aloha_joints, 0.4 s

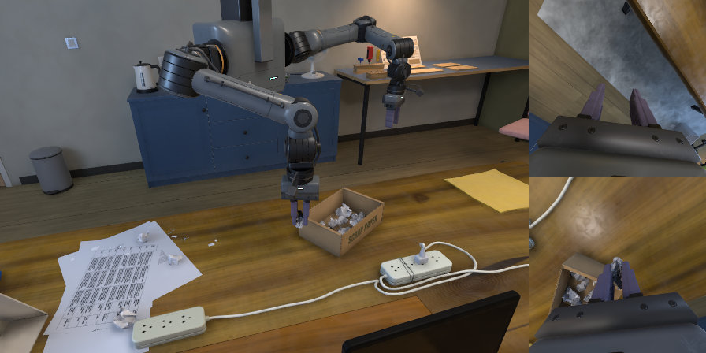R joints 98 41 -117 91 -69 6 10, 523 -280 112, 0 0 -100, -78 -63 0, 18. L joints 121 74 -129 113 -79 4 -47, 399 433 178, 0 0 -100, 11 -99 0, 45. Torso joints 390. Base. Camera 1016 -847 624, -66 60 -45, 69 73 -4
[2.117, 1.285, -2.255, 1.965, -1.371, 0.078, -0.825, 0.48, 1.713, 0.717, -2.036, 1.582, -1.199, 0.103, 0.177, 0.20, 0.390, 0.000, 0.000, 0.000]

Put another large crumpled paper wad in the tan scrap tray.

[2.118, 1.286, -2.254, 1.965, -1.370, 0.078, -0.826, 0.48, 1.686, 0.481, -2.000, 1.453, -1.210, 0.145, 0.072, 0.00, 0.391, 0.000, 0.000, 0.000]
